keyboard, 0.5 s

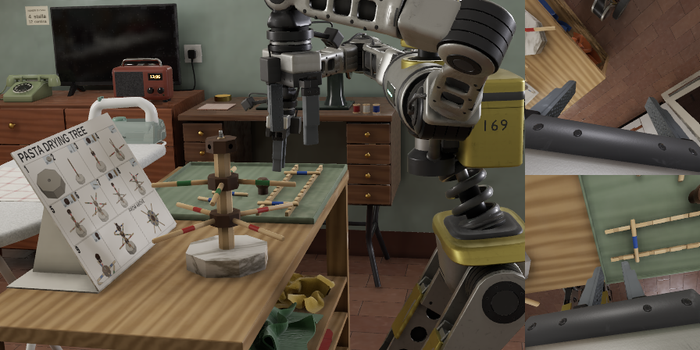R 19 461 1959, -9 100 0, 20 2 98, 29. L 36 255 1313, 0 100 0, 40 0 -92, 110. Base. Camera 1391, -1 24 97, 100 4 0

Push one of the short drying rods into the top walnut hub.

R> a12 f39 w51 e1 l5
